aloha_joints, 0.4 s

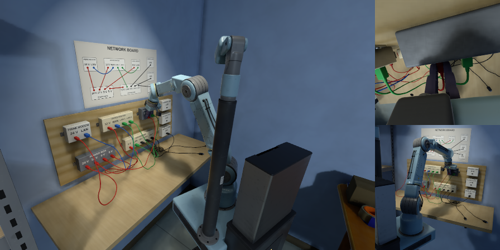R joints -38 22 -31 88 7 58 -37, 608 168 1144, 38 17 -91, 37 -93 -2, 11. Torso joints 505. Base. Camera -395 556 1496, 76 -54 -36, -56 -83 6
[-0.664, 0.392, -0.547, 1.540, 0.121, 1.020, -0.649, 0.15, 0.505, 0.000, 0.000, 0.000]

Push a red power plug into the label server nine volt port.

[-0.655, 0.406, -0.540, 1.522, 0.135, 1.007, -0.653, 0.00, 0.505, 0.000, 0.000, 0.000]
